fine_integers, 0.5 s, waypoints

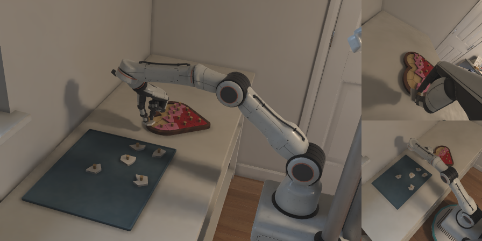R 720 -207 862, 2 -1 -100, -47 -88 0, 2, tips 21 47 176, 23 78 178, 9 63 92, -14 59 82, -31 59 74. Base. Camera 159 1271 1775, 24 -83 -50, -95 -31 7
71986,-20682,86163,30409,-7617,280,167,2077,4748,17635,2294,7789,17838,917,6300,9186,-1430,5917,8209,-3084,5865,7377,0,0,0

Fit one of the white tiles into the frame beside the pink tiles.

69105,-29613,84524,29097,-11710,296,0,2277,5448,17535,2381,7142,17598,910,6225,9224,-1430,6017,8109,-3020,5822,7400,4,6,-2
